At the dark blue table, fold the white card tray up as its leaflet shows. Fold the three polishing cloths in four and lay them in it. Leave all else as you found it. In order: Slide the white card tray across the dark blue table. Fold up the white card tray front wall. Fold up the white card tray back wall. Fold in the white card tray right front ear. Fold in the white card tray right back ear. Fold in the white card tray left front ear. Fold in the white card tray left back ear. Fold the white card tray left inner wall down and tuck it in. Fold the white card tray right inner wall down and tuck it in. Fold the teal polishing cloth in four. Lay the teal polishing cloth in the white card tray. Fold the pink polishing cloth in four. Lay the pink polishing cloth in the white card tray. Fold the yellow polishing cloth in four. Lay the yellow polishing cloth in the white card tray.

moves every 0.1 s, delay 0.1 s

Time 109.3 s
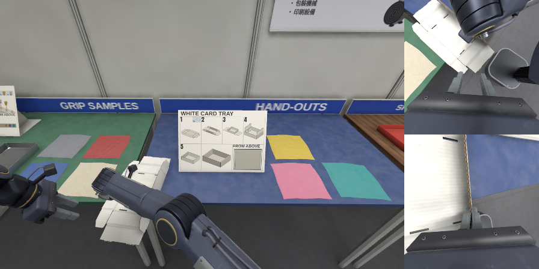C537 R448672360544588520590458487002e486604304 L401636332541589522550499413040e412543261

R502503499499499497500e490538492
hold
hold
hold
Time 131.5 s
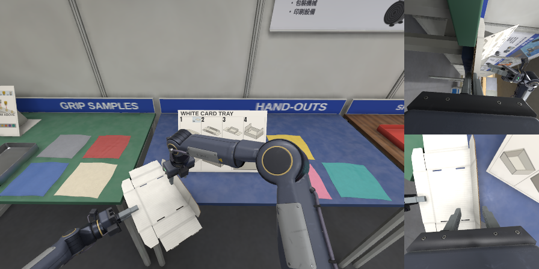C537 R476651375487598517583501556050e544572320 L434676359583501556500400500002e368642257

R528477479500504500500
R532481476500507500500
R535484474501508500500
R536485473501509500500
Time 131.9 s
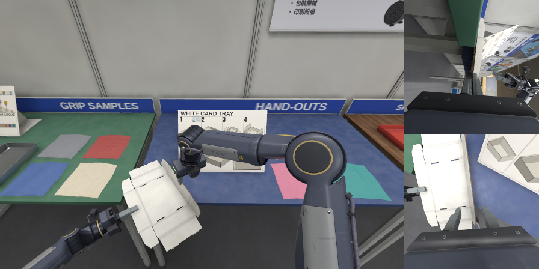C537 R487642367488598518587501550050e555561312 L434676359583500556500400500002e368642257

R538485472501510500500
R538485471500510500500e523477464
R537486472500509500500
R536486474501509500500
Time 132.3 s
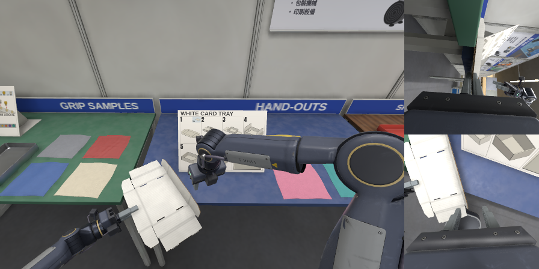C537 R502636355490597521593501538050e566550297 L434676359583500556500400500002e368642258

R534487475501508500500
R531488476501508500500
R529489478500507499500
R527489480500507499500
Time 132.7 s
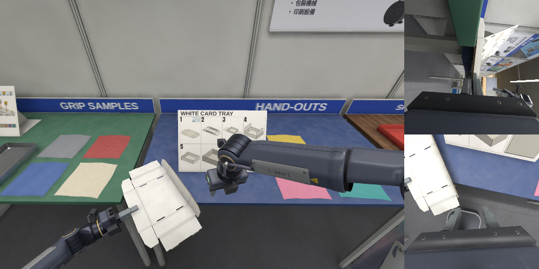C537 R517630344493597524597501526050e574544281 L434676359583500556500400500002e368642258

R523491483500506500500
R519492486501505500500
R511496491
hold
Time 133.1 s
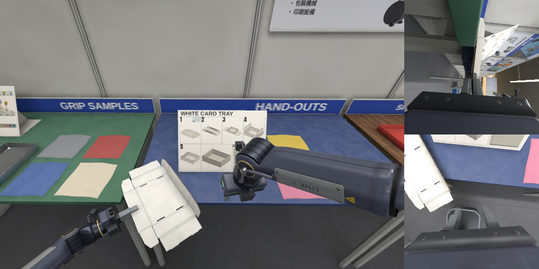C537 R526627337496597526599500517050e577541268 L434676359583501556500400500002e368642258

hold
hold
R501499499
R501499501
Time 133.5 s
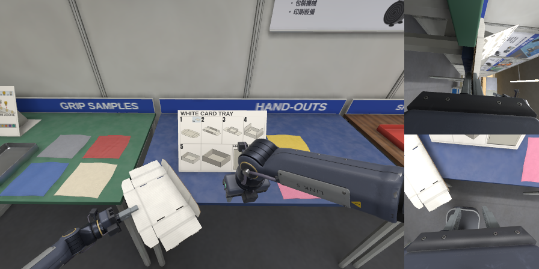C537 R527626336496597526599500516050e577540267 L434676359583501556500400500002e368642258

R502498506502500501500
R503497513506501501500
R504496520509501500500
R504494526511501501500
